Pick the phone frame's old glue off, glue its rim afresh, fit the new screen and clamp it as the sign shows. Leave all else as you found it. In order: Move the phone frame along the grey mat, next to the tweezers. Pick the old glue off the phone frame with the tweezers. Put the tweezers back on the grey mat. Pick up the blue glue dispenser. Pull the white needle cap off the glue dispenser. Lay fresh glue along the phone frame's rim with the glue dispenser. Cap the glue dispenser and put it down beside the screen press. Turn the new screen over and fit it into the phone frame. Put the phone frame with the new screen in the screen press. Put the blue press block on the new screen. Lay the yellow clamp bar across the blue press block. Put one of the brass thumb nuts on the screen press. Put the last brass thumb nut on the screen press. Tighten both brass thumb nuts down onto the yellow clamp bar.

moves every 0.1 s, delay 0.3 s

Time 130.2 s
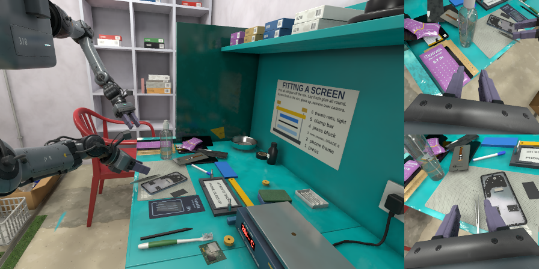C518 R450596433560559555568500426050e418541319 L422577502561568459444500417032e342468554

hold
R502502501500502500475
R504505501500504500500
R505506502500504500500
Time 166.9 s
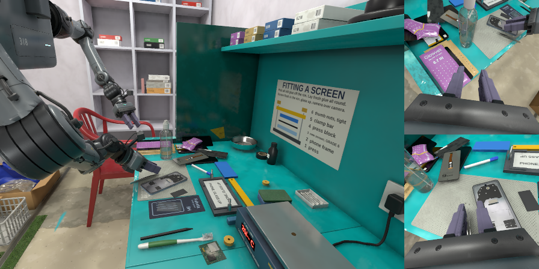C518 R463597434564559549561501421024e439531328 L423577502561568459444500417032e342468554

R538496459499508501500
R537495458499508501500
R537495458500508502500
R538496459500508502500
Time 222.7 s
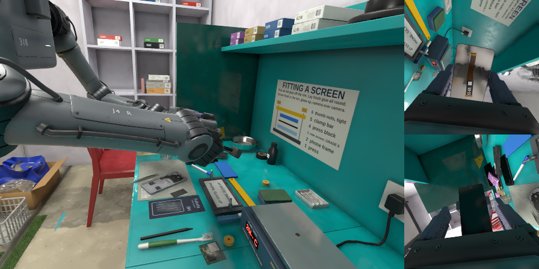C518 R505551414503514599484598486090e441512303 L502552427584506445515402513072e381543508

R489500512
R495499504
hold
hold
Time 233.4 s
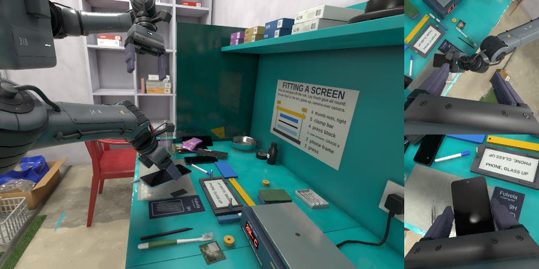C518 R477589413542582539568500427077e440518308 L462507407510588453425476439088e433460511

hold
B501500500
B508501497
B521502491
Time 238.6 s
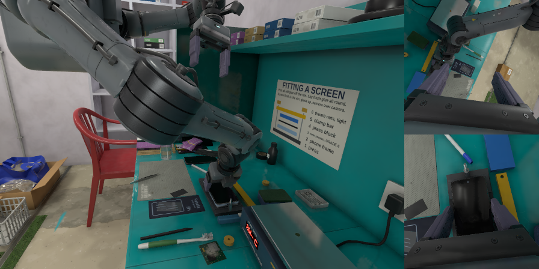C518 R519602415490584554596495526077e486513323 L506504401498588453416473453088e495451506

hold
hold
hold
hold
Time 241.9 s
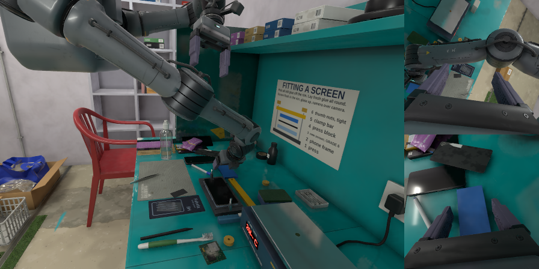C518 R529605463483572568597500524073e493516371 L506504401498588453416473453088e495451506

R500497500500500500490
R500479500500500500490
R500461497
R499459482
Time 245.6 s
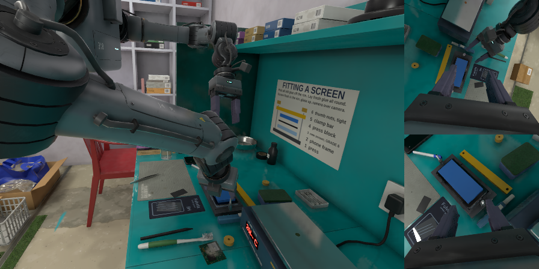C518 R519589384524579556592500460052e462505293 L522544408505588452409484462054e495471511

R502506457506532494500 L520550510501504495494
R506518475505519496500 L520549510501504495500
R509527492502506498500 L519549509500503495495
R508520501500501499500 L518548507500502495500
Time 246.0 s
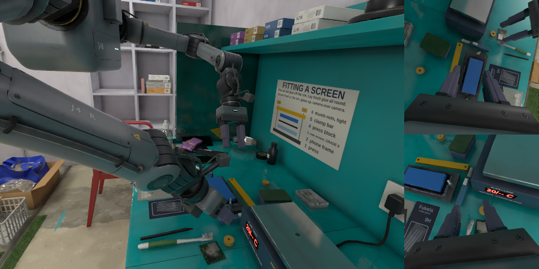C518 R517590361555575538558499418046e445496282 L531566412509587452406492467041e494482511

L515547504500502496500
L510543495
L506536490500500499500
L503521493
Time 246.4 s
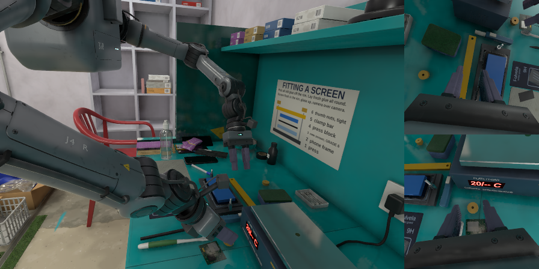C518 R520598357561572534548500412046e443501283 L539588416513587452404498472035e493492506

hold
R500500501 L501500501
hold
hold
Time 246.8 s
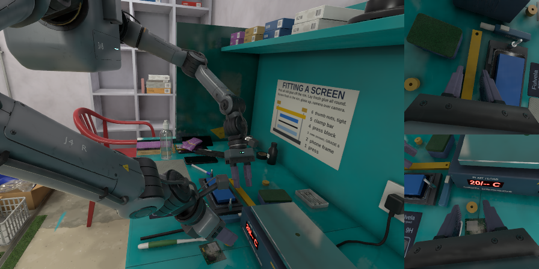C518 R520598357561572533548500412046e443501283 L541601413514587452404500472035e492501498

hold
L499499501
R500500499
hold
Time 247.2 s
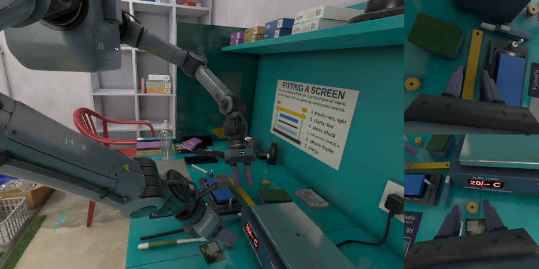C518 R520598357561572533548500412046e443501283 L541601413514587452404500472035e492501498

hold
hold
hold
L503506489500501500500
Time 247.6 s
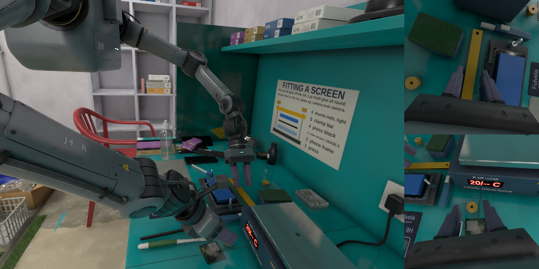C518 R520598356561572533548500412046e443501283 L541600413514587452404500472035e492501498

L505513481
R500500499 L503514484
L501511495
L501506501
hold
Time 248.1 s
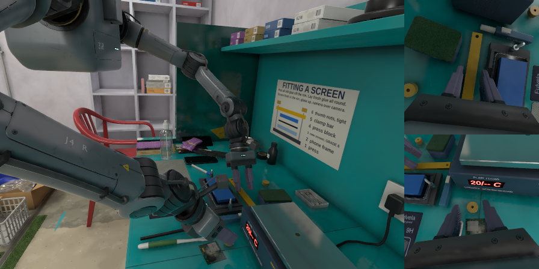C518 R520598357561572533548500412046e443501283 L542603409513587452404500473035e492503492

hold
L499500499500500500465
hold
L500500501
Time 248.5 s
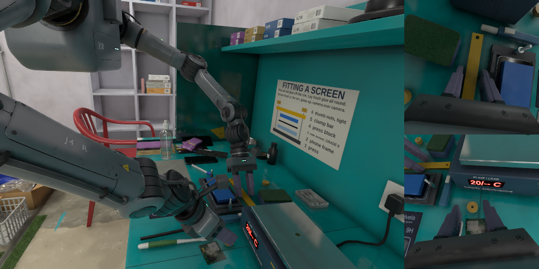C518 R520598357561572534548500412046e443501283 L542606408513587452404500473035e492505489

hold
hold
hold
L500498500
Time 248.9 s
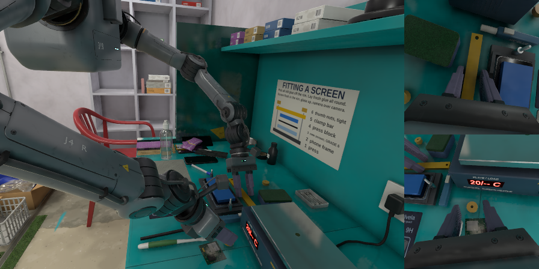C518 R520598357561572533548500412046e443501283 L542606408513587452404500473027e492505490

L500483500
L499467500
L494461500
L485465499
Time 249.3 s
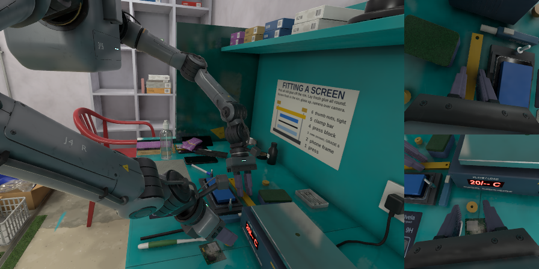C518 R520598357561572533548500412046e443501283 L542605408513587452404500473023e492504490

L470480497500501500500
L459493496
L459503496500501500500
L468507497
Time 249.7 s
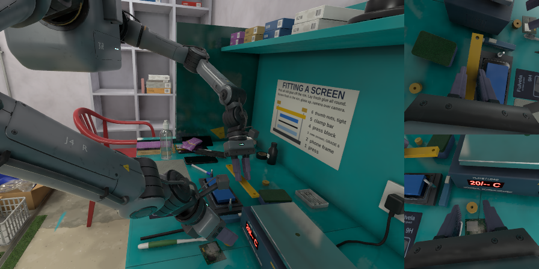C518 R520598357561572534548500412046e443501283 L537590408514587452404500473023e494496498

L483505499
hold
L501500500
hold
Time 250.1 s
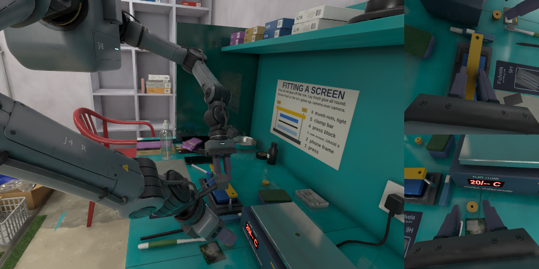C518 R520598357561572534548500412046e443501283 L521591407513587452403500474023e492498505

hold
hold
L500502500
L500505500
L500505500499501501500
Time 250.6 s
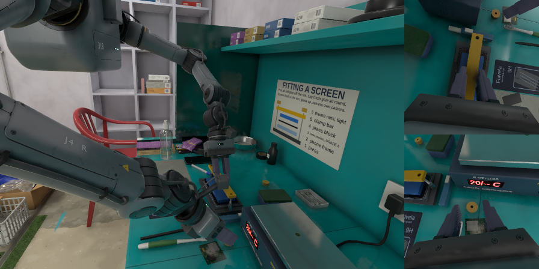C518 R520598357561572533548500412046e443501283 L521591407513587452403500474023e492498505

L500504500
L500505500500500500500
L500506500
L500504500
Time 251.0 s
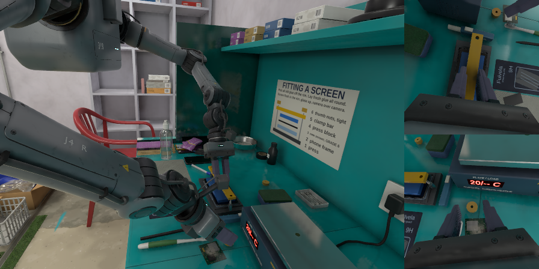C518 R520598357561572533548500412046e443501283 L521593407513586451403500475023e491499505

L500501500
hold
hold
R505508504 L500507500
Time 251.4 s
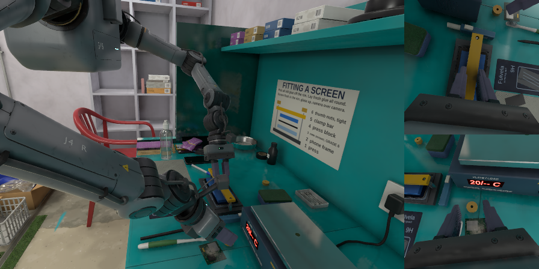C518 R520598357561572533548500412046e443501283 L521595407512586451403500475023e491500504

R510516508 L500513500
R508517507 L500509501
R502514503500500500460 L500504501500500500517
R499508499500500500460
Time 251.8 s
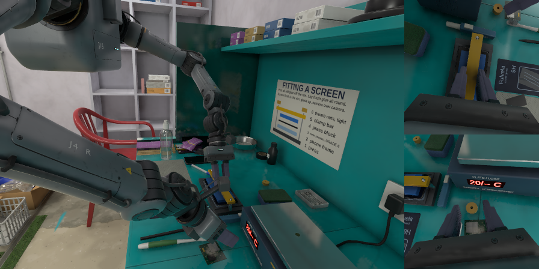C518 R522601358561572533548500412046e444503284 L521597407512587451403500475023e491501504

R499502499500500500460
R500500500500500500460
R500500500500500500473
hold
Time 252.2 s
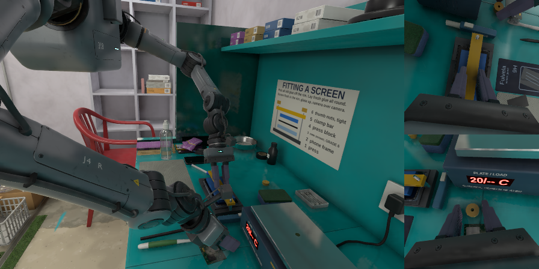C518 R523606359561572534548500412035e445508287 L521598407512586451403500475024e491502503

R500496500 L501497502500499500500
R500480500 L504483511501496500500
R501464502 L510471521502490501500
R501461513500499500500 L529478527504473503503
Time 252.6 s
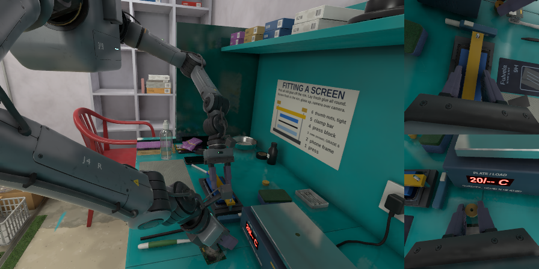C518 R523606359561572534548500413026e445508287 L521599407512586451403500475040e490502503

R500467526500497500500 L546492529506456505504
R499481540500496500500 L554499531505447503500
R499494549500496500500 L557500531503445499506
R499502550501496500500 L555503531500446495500
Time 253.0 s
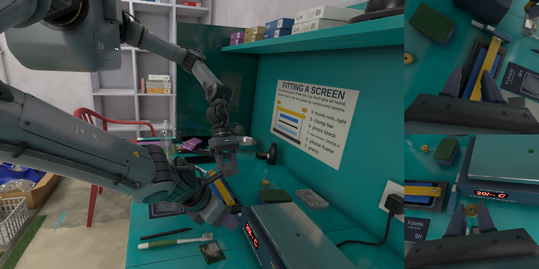C518 R523591363561572534549500413026e445501284 L531590416523589461415499447040e491498509

R499505541501496500500e516522519 L550507527498451492500
R499504522 L537519517498469494500e500513473
L526528507
L514521502
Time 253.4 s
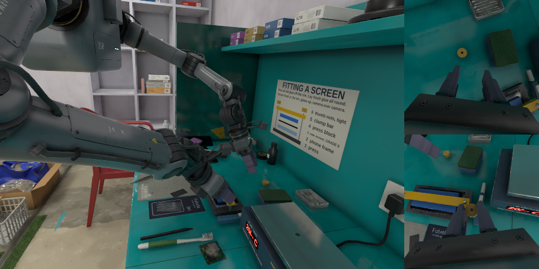C518 R523589383558572538555500416026e450509289 L555591429546589491479500402046e491502500

R500501500
hold
R500500501
R501500500
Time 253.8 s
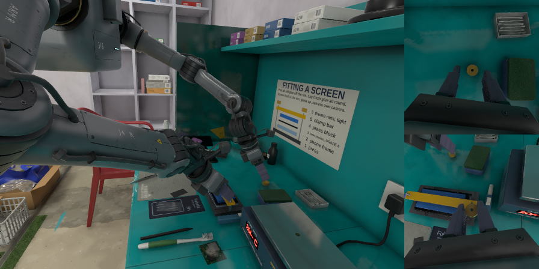C518 R523590386558572539556500417026e453512292 L565599432550587498498499400046e491507491

R505501503
R510503506
R510503507
R508503505499500500500
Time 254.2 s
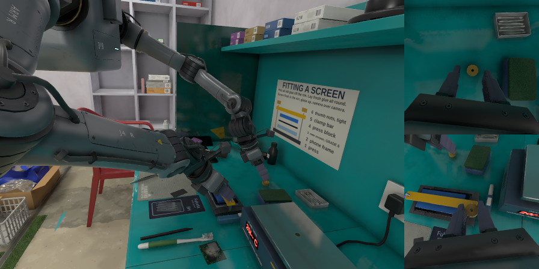C518 R523590386558572539556500417026e453512293 L564599432550587498497500400046e491507491

R504504502
R501505500
R499507500
R500508500
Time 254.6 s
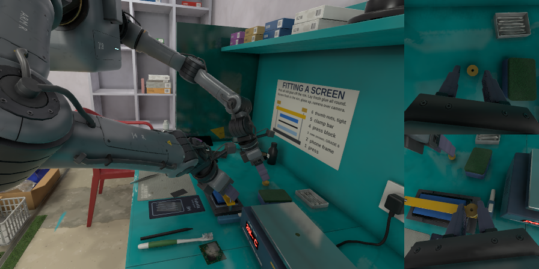C518 R527592389558572538556500417026e455514295 L565599432550587498497500400046e491507491

R500505500
hold
hold
L505508498
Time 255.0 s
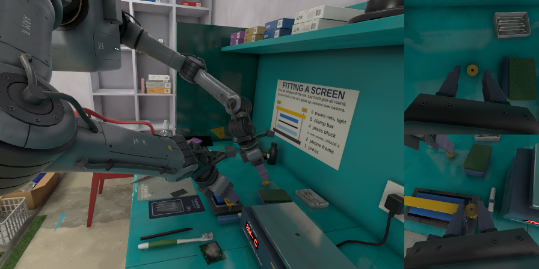C518 R527595389558572538556500417026e456516296 L564599432550587498497500400046e491507491

L509516496501499500500
L506517496
R500500500500500500514 L501514499500500499460
L500508501500500499460
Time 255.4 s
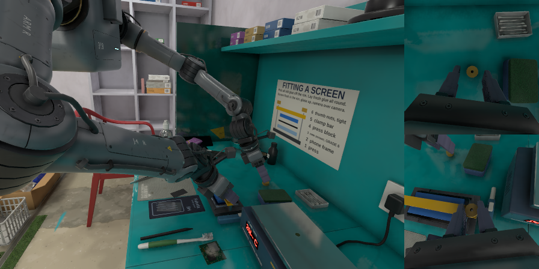C518 R527595389558572538556500417026e455516297 L566602432550587499497500400046e491507489

L500502501500500500460
hold
L501500501500500500461
hold
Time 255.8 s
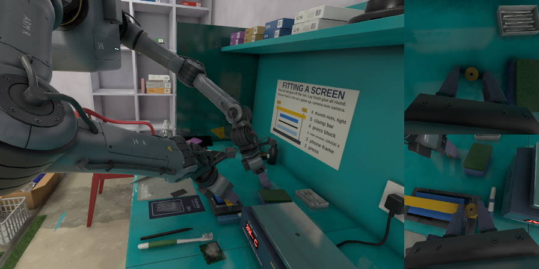C518 R527595389558572538556500417026e455516297 L567606431550586499498500400046e489510484

L500497500
L500480500
R500498500499499500500 L498461500
R499491499494494500500 L491454500501501500500
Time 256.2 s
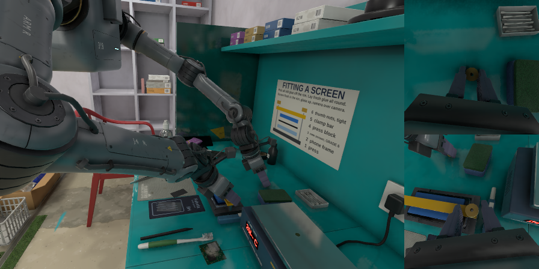C518 R527595389558572538556500417040e455516297 L567606431550587499498500400026e490510484

R497484498487487501500 L480457500503501501500
R498487499478478503500 L465464500505502501500
R501493501470469504500 L455471500506502501500
R502498502469463505500 L450477502507502501500
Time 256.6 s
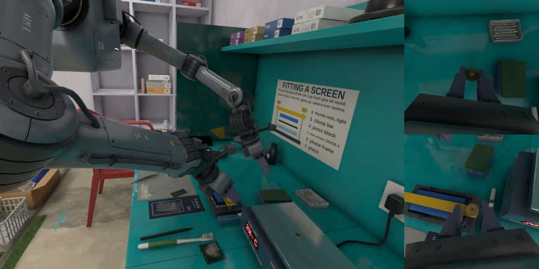C518 R527592389555575537561494421040e456515296 L564590431550586500497501400026e492504491

R501503500471461507500 L448481502507503501500e503492502
R500506498473459510500 L446492501503503501500e505485503
R500506499476458512500 L446503503499502500500e505483507
R499506502480457514500e543479546 L448516506496501500500e499493513
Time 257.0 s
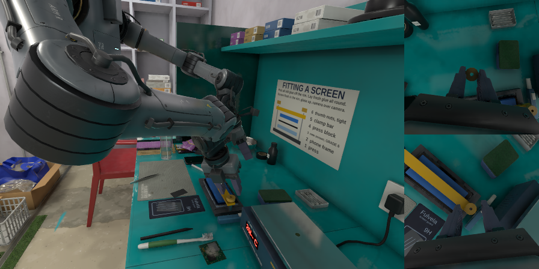C518 R527590389534591524590475465040e470510302 L544578432550586505494510401026e492502499

R499506501483460515500e543467548 L452526506494501501500e491508519
R502502499490475510500e528474533 L457531504493501501500e484521523
R501501499496492504500 L466529503494501500500e483522522
R498501498499499501500 L479518501
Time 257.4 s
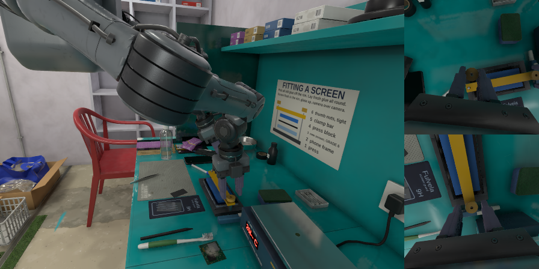C518 R526593389506600505594492533040e489505319 L522581434550586501491507401026e493497502

hold
hold
hold
hold
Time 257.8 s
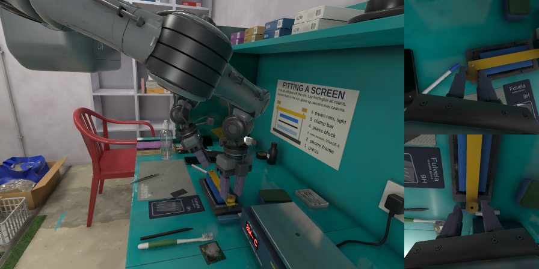C518 R526593388500600500589500546040e496498328 L509591435550586495489501401026e487504510

hold
R499500501
R499501501
hold
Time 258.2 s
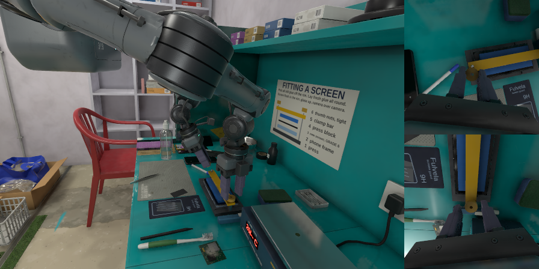C518 R527593388500600500589500546040e496498328 L510591435550586495489501401026e487504510

R500500500
hold
hold
L506502499499500500500
L511504498
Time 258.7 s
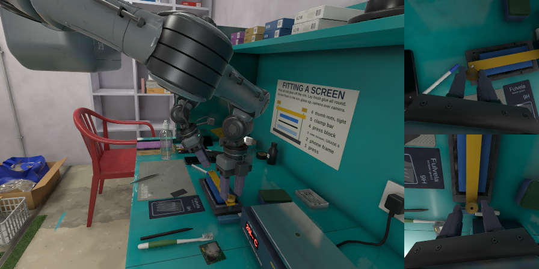C518 R526593389500600500589500546040e496499328 L510591435550586495489501401026e487504510

L511504498
L508504498
L504504499
L501504500
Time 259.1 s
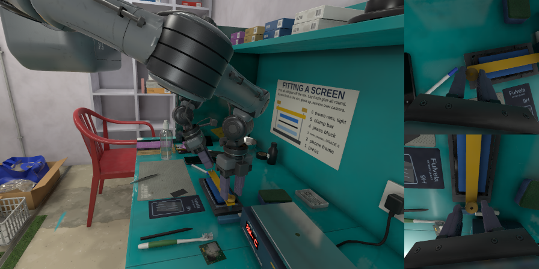C518 R526593389500600500589500546040e496498328 L513592435550586495490500401026e488503510

L499506500
L499508500
L499509500
hold
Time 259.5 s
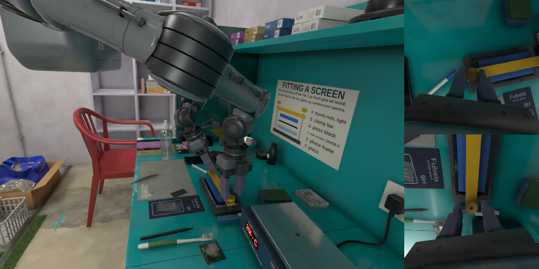C518 R526593389500600500589500546040e496498328 L515593434550586495490500401026e488503510

hold
hold
L500500500500500500500
hold
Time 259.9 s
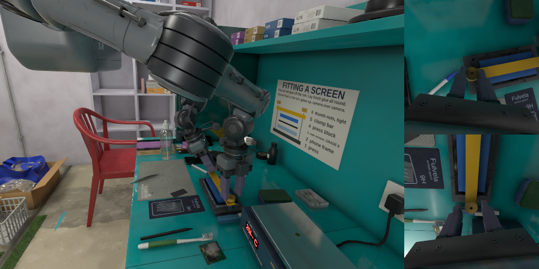C518 R526593389500600500589500546040e496499328 L515595435551586495490500401024e488504510

hold
hold
L500500499500500500516
hold
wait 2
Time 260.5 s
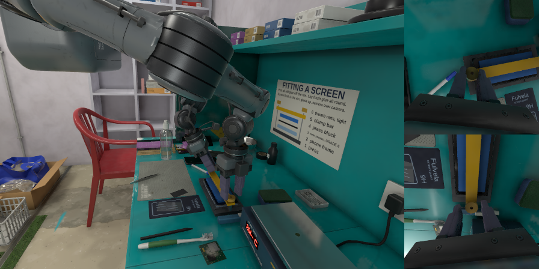C518 R526593389500600500589500546040e496498328 L515595435551586495490500401024e488504510

hold
hold
L499500501
L495495501498494505500
L490489503495485509500
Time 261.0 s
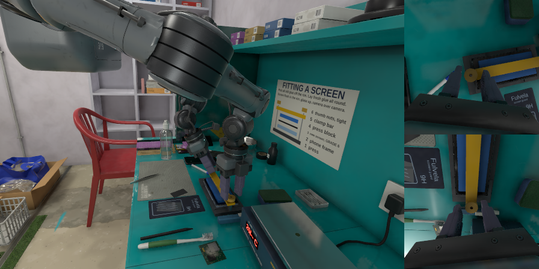C518 R526593389500600500589500546040e496498328 L515595434551586495490500401040e488504509

L491489504491473511500
L495494504488463512500e502503490
L502497500483458508500e502499496
L510496496479456502500
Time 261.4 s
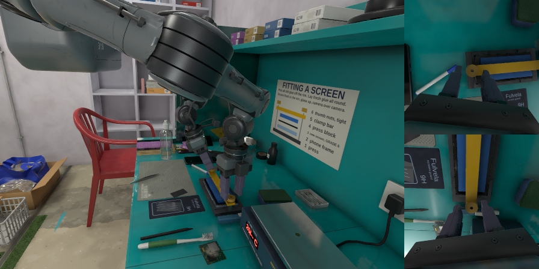C518 R526593389500600500589500546040e496498328 L512592435543590497506494400040e486506510

L506499497480455502500
L502501499483454506500e496507499
L501503499485453509500e507493494
L502502499486452509500e513483492
